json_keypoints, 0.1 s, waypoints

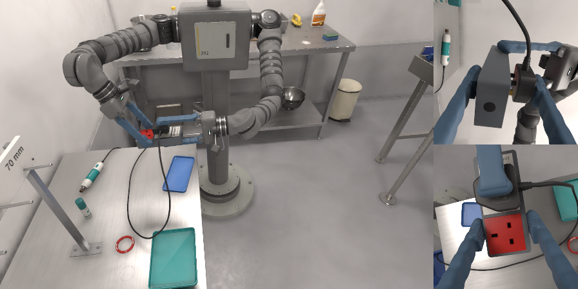R 640 -229 285, 0 48 -87, 100 0 0, 59. L 639 -176 291, 0 -100 -8, 0 -8 100, 69. Camera 1264 -26 783, -75 1 -66, 3 100 -2
{"right": {"points": [640.0, -287.5, 389.6, 600.7, -229.2, 284.7, 679.3, -229.4, 284.6]}, "left": {"points": [638.8, -56.3, 300.3, 638.9, -179.4, 334.9, 638.8, -172.3, 246.5]}}

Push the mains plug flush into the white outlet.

{"right": {"points": [639.9, -287.0, 390.8, 605.5, -229.1, 285.6, 674.4, -229.4, 285.5]}, "left": {"points": [638.1, -55.9, 296.7, 638.1, -177.0, 305.5, 638.0, -174.1, 268.7]}}
